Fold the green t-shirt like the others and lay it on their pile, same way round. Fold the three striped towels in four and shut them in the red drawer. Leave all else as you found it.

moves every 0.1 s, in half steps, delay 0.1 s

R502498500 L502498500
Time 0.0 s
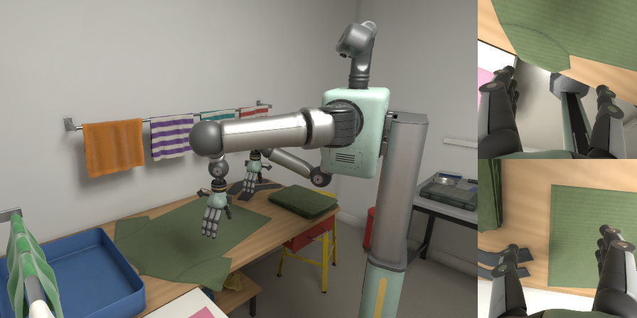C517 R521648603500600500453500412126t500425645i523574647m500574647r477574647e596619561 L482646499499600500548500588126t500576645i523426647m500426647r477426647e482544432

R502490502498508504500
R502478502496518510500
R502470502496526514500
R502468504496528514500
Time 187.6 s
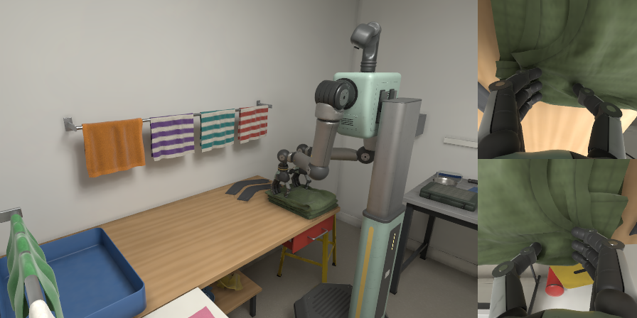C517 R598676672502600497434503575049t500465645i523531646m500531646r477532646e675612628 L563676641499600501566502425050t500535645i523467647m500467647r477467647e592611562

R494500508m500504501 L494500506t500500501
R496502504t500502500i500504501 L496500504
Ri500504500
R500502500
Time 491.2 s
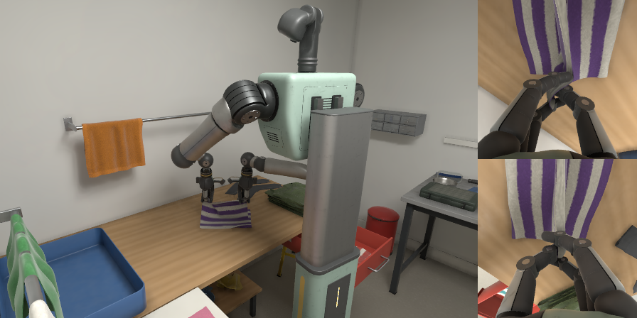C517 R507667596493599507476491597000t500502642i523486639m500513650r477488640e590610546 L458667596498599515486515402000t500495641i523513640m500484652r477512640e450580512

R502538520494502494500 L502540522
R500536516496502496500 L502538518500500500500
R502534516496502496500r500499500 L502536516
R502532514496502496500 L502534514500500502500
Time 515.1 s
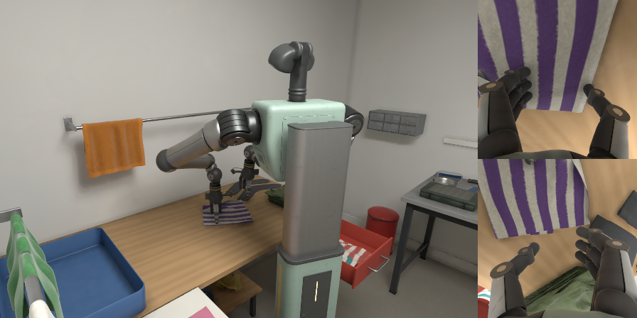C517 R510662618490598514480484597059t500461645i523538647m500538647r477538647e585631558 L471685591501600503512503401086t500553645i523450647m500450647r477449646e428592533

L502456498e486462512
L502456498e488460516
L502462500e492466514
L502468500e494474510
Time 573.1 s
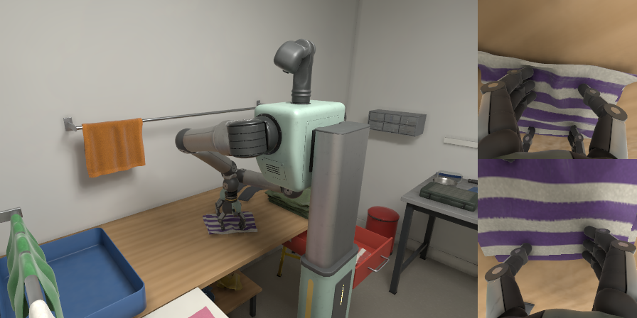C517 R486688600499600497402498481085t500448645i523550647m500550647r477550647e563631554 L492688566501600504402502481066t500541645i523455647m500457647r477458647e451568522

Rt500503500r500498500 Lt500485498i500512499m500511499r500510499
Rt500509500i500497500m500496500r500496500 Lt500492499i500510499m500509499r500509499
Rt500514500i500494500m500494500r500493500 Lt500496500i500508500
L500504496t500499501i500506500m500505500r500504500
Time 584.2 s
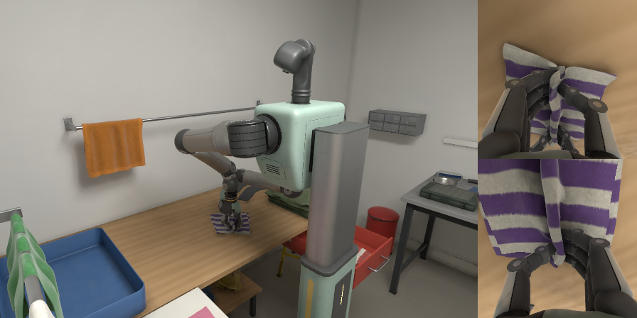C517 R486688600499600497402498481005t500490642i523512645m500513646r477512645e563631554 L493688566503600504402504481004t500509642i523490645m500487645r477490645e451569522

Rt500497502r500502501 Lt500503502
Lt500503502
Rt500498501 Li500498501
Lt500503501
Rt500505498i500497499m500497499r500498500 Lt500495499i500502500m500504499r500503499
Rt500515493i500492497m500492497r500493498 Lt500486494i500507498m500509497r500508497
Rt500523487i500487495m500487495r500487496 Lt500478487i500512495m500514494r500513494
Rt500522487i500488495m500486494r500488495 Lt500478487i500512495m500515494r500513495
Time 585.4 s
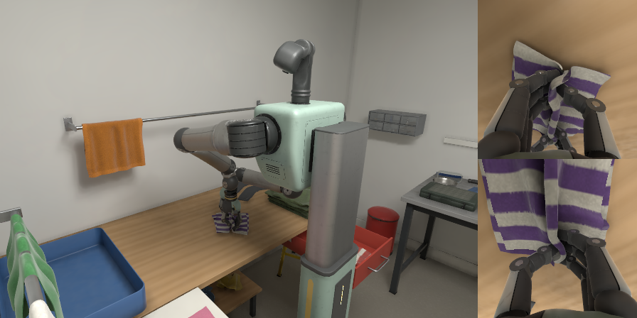C517 R486685600499600496402499481001t500494641i523505643m500513646r477501642e563631554 L492685566503600504402503481002t500507642i523495644m500487647r477494645e450567522

R500458500t500519489i500493497m500483494 L502460498r500510495
R500460500 L502460498
R502460500i500492497 L502462498
R502460500m500482493r500496499e494496506 L500462498
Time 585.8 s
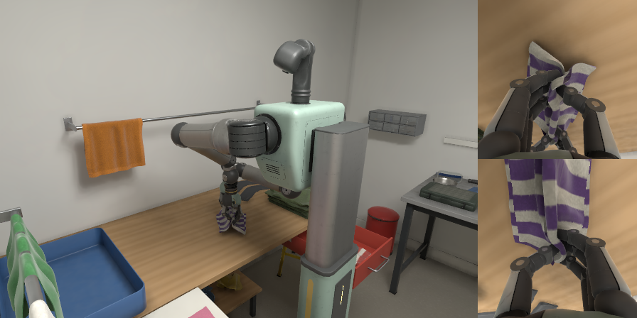C517 R486677600499600496402499482001t500496641i523505643m500514647r477501642e561630553 L493677566503600504402503482001t500506641i523495644m500487647r477494645e448562521

R500460500e496496508 L500460498
R500460500t500519489m500481493e492494510 L502462498
R500460500r500496498e492494510 L502462498
R502460500r500496498e492494512 L502462498
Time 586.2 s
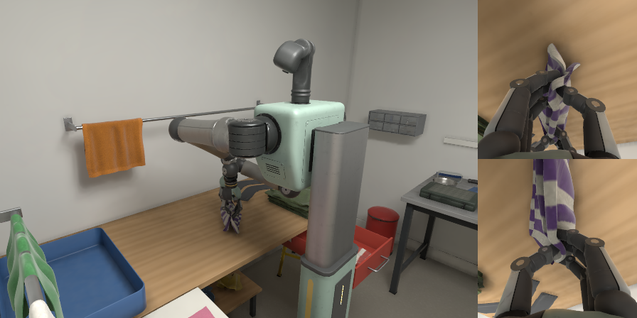C517 R486668600499600496402499481001t500496641i523504644m500515647r477501642e560630553 L492668566503600504402503481001t500506641i523495644m500487647r477494644e446556520

R502470500t500519488i500491496r500495498 L502472498
Rm500480492
hold
hold
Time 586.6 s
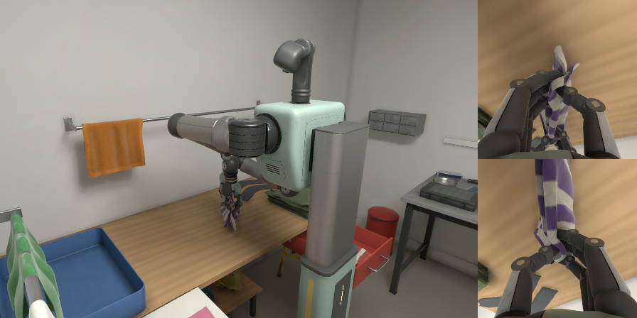C517 R486663600499600496402499481001t500496641i523504644m500515647r477500642e560629554 L493664566503600504402503482001t500506641i523495644m500487647r477494644e446553520

hold
L502498496
hold
hold
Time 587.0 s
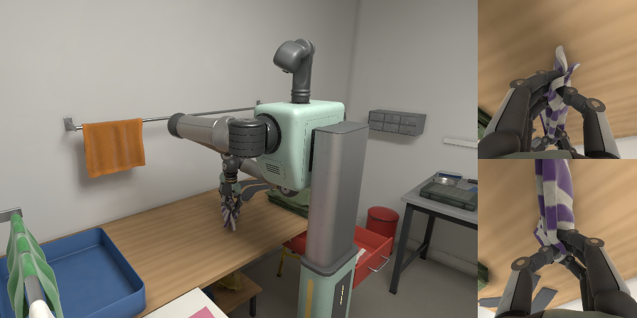C517 R486663600499600496402499481001t500496641i523504644m500515647r477500642e560629554 L493664566503600504402503482001t500506641i523495644m500487647r477494644e445552520

L500500498
hold
hold
hold
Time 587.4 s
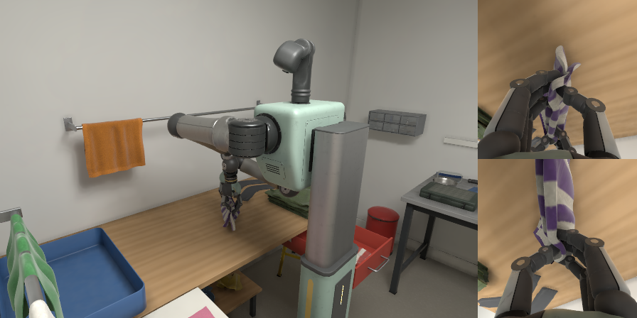C517 R486663600499600496402499481001t500496641i523504644m500515647r477500642e560629554 L492664566503600504402503482001t500506641i523495644m500487647r477494644e445552519

hold
hold
hold
R504492502500504502500 L500492498500504502500
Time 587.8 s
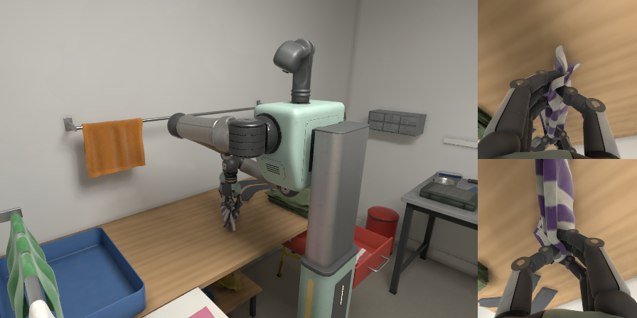C517 R486663600499600496402499481001t500496641i523504644m500515647r477500642e560629554 L492664566503600504402503482001t500506641i523495644m500487647r477494644e445552519

R508486502502508504500 L498486496502508504500
R510482502502512506500 L496482496502512506500
R512480502502514506500e502502502 L494480496502514508500e504474504
R514478502504514506500 L494478496504514508500
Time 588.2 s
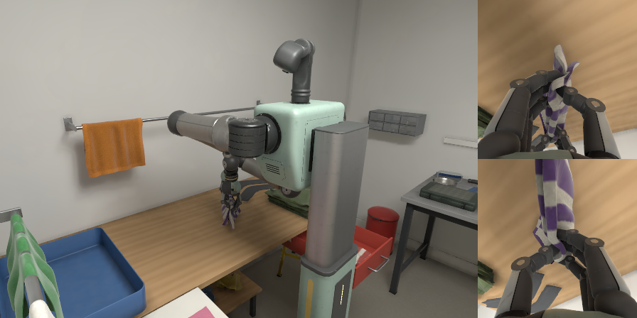C517 R487661600496600497401496488001t500496641i523504644m500515647r477500642e561630553 L491661566500600505401500488001t500506641i523495644m500487647r477494645e446550520

R514478502504516508500 L492478498504514508500
R514476502504518508500 L492476498502516508500
R516474502504518508500 L492474498502518508500
R516474500504520508500 L492474498504520510500
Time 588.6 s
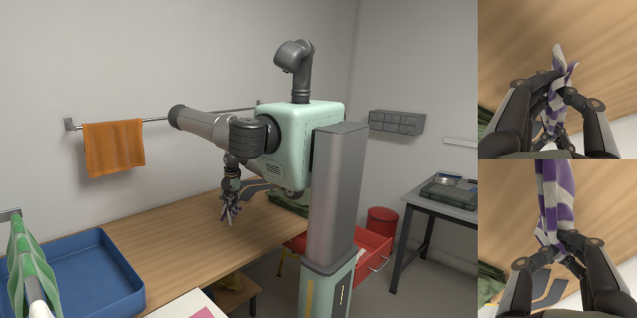C517 R490656600490600501400490500001t500496641i523504644m500515647r477500643e564631552 L490656566495600508400495500001t500506641i523496644m500487647r477494645e446545520

R518472500504522508500 L490472498504522510500
R518472500504522508500 L490472500504522510500
R518472500504524510500 L488472500506522512500
R518472498504524510500 L488472500506522512500
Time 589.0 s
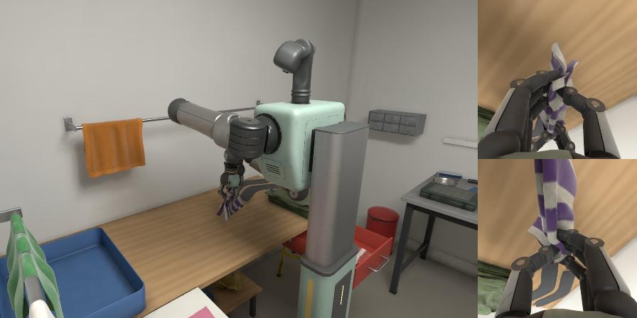C517 R493650600485599506403484516001t500496641i523504644m500515647r477500643e569633552 L487650566489599513402487515001t500506641i523496644m500487647r477494645e447539520

R520472498504522510500 L488472502504522512500
R520472496504524510500 L488472502504524512500e506468498
R520474496506528510500 L488474502504526512500
R520478496506528510500t500519488 L488476504504526512500
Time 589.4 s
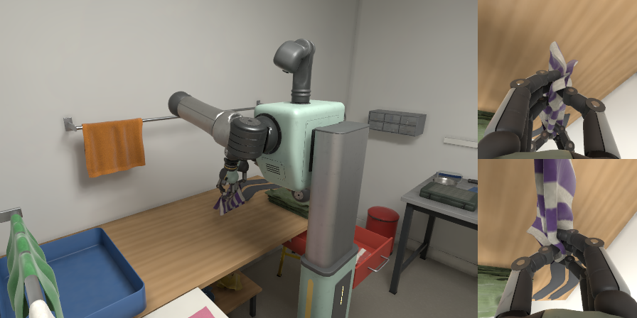C517 R497644600478597512409476533001t500496641i523504644m500515647r477500642e574634551 L485644567484597519408478532001t500506641i523496644m500487647r477494645e448533519

R518478496504526512500 L488476504506526512500
R516478494504524510500 L488478506506524512500
R518482492504522508500 L490480504504522512500
R518484492504522510500 L490482506504522512500
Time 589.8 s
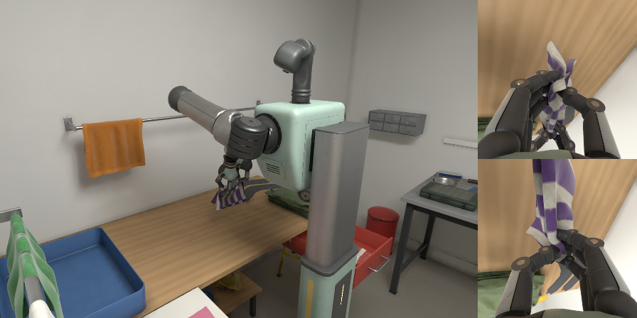C517 R500639599474594520419467549001t500496641i523504644m500515647r477500642e582635554 L482640569480595526417469547001t500506641i523496644m500487647r477494645e448528518

R516484494504524510500 L490484506506522512500
R516486492504524510500 L490486506506522512500
R514490492504522510500 L490488508504522510500
R514492492504522508500 L490490506504520510500
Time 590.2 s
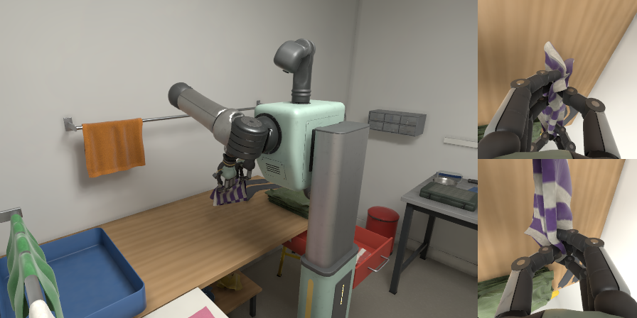C517 R503636597471592528431460561001t500496641i523504644m500515647r477500642e589635558 L480637571477592533429461559001t500506641i523497643m500487647r477494644e448524517

R514492492504520508500 L492492506504518510500
R512494492504518506500 L492494506504516508500e502490496
R510496492504516506500 L492494506504516508500e500492496
R510496492502516506500 L494494506504516508500
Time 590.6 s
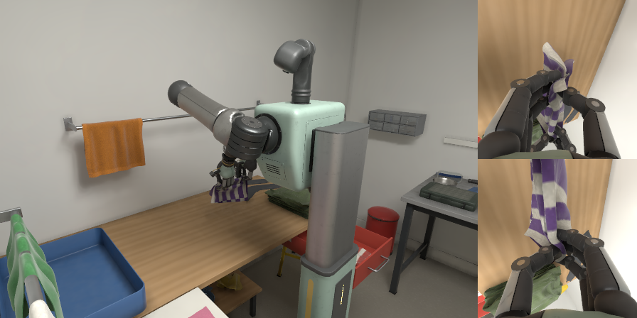C517 R505635596471589535443455568001t500496641i523504644m500515647r477500642e596634564 L479635573476589538440455566001t500506641i523497643m500487647r477494644e449523516

R510496492502516506500 L494496506504514508500
R508498492502514506500 L494498504504514508500
R506500494502512506500 L494498504502512506500
R506500496 L496498500502506504500
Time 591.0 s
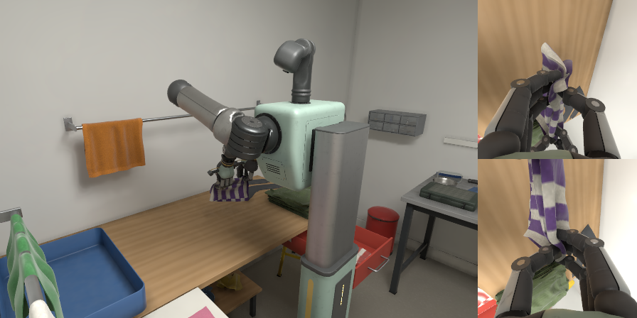C517 R507634594470587539453451573001t500497641i523504644m500515647r477499642e600631569 L478635575476587543450451571001t500506641i523497643m500487647r477495644e448522516

L498498498502502502500
L498498498
hold
hold
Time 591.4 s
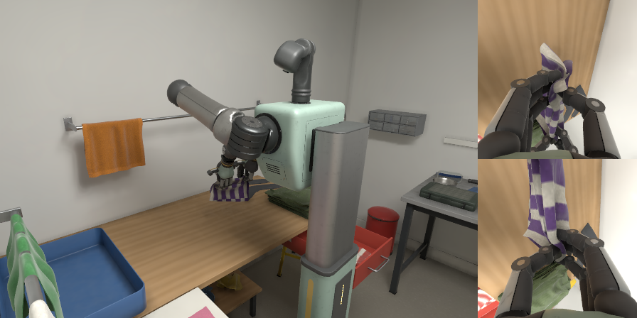C517 R507635594470587540455450574001t500497641i523504644m500515647r477499642e602631571 L478635575476587544452450572001t500506641i523497643m500487647r477495644e448522516

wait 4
B500500499
B500500494
B500500487
B500500479
B500500472
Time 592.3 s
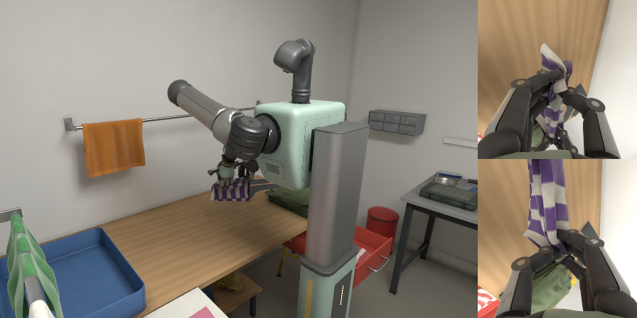C517 R509635595471587541456450575001t500497641i523504644m500515647r477499642e603631570 L479635577477587544453450573001t500506641i523497643m500487647r477495644e448522518

B500500465
B500500458
B500500452
B500500447
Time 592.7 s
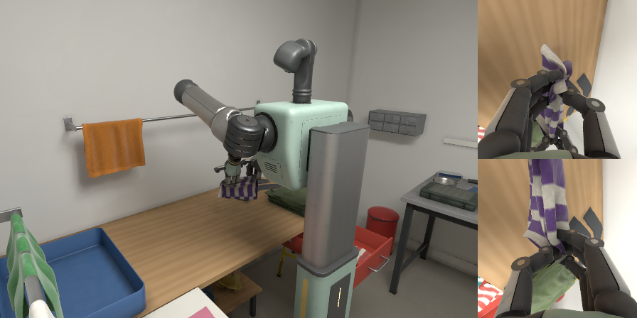C517 R521635600475587543464450579001t500497641i523504644m500515647r477499642e612631565 L489635585481587547461450577001t500506641i523497643m500487647r477495644e452522530

B500500442
B500500436
B500500431
B501500428
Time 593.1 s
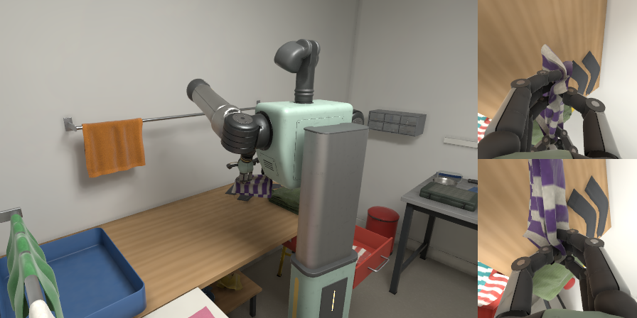C517 R542635606484587547479450584001t500497641i523504644m500515647r477499642e625631555 L508635596490587549476450583001t500505641i523497643m500487647r477495644e462522548

B501500424
B500500422
B500500420
B500500418
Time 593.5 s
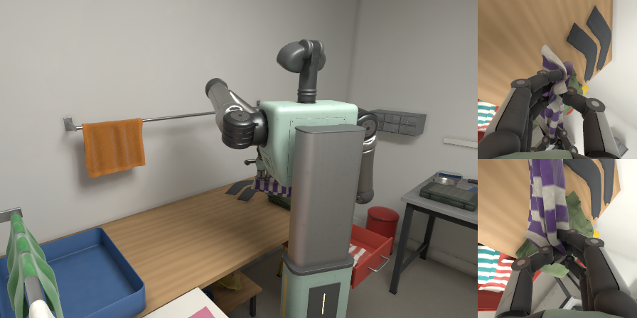C517 R569635608495587549499450587001t500497641i523504644m500515647r477499642e639631539 L535635606501587550495450587001t500505641i523497643m500487647r477495644e479522570

B500500417
B500499418
Lt500481489 B501500418
B501500421
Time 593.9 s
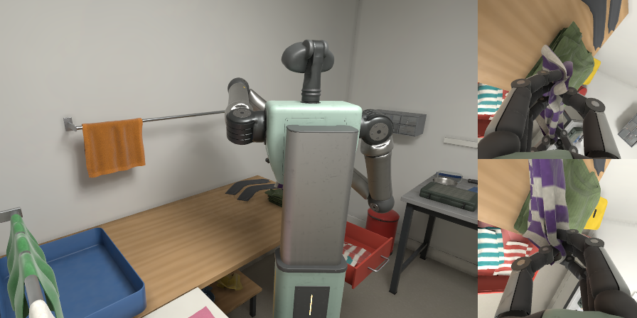C517 R600635602507587549521450584001t500497641i523504644m500515647r477499642e650631518 L566635609514587548517450585001t500505641i523497643m500487647r477495644e503522588

B500500421
B500500424
B500500427
Lm500519492 B500500431
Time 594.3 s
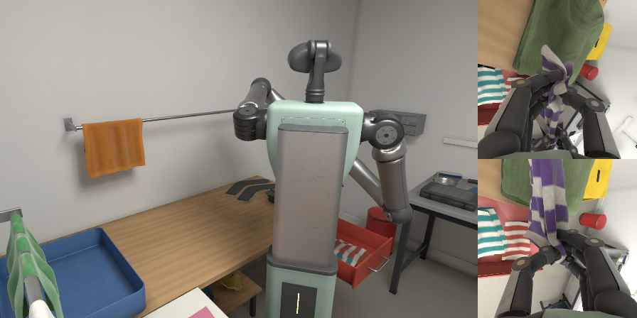C517 R626635590519587546540450577000t500497641i523504644m500515647r477499642e655631496 L595635605525587543537450578001t500505641i523497643m500486647r477495644e529522600

B500500436
B500500441
B500500446
Lr500510496 B500500452
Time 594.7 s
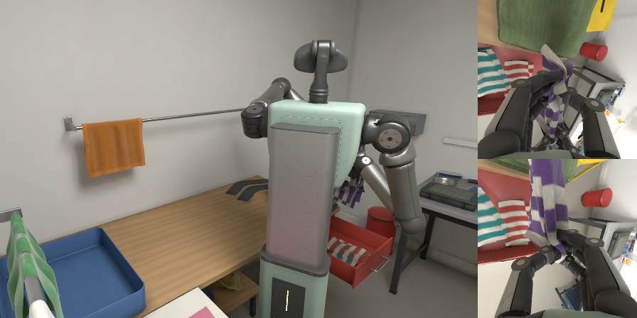C517 R646635575528587541555450567000t500497641i523504644m500515647r477499642e655631478 L618635596533587538552450569001t500505641i523497643m500486647r477495644e552522604

B501500458
B501500464
Li500507497 B500500472
Lr500510495 B500500479
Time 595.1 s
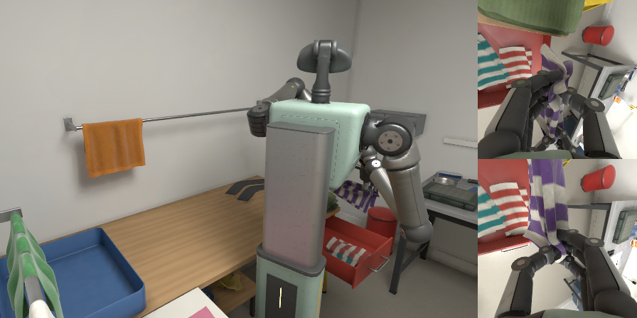C517 R657635563533587537563450559000t500497641i523504644m500515647r477499642e653631466 L632635588538587533561450562001t500505641i523497643m500486647r477495645e568522605

B500500486
B500500493
hold
hold
